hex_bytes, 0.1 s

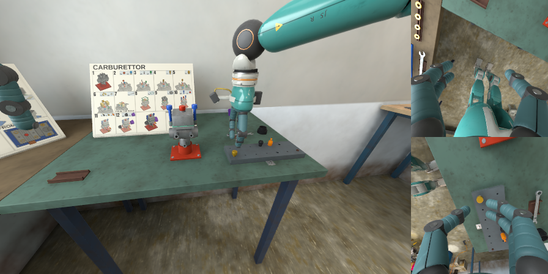R 93 196 353, 0 100 0, 4 0 100, 28, tips 0 -25 145, 12 20 146, -12 19 146. L -275 61 132, 1 100 1, 87 -1 49, 95, tips 0 56 146, 12 -55 147, -12 -56 147. Base. Head -9 29. Camera 282, 0 48 88, 100 0 0

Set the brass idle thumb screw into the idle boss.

7F57FE84B8007FF781E328008737DB8007A77DD8007A17DD8008008008008008003FF800800800800800800800800800800800800800800
